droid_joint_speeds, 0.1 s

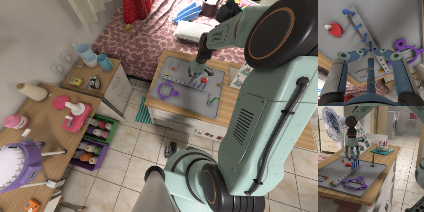R joints -13 33 94 -2 45 -100, 504 123 116, -1 0 -100, -42 91 0, 19, tips 0 -18 146, 15 9 146, -15 9 147. Torso joints 280. Base. Camera 26 225 704, 35 10 -93, 26 -96 0

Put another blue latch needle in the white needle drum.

[0.00, 0.00, 0.00, 0.00, 0.00, 0.00, 0.86, 0.000, 0.000, 0.000, 0.000, 0.000, 0.000, 0.000, 0.000, 0.000, 0.000, 0.000, 0.000, 0.00]
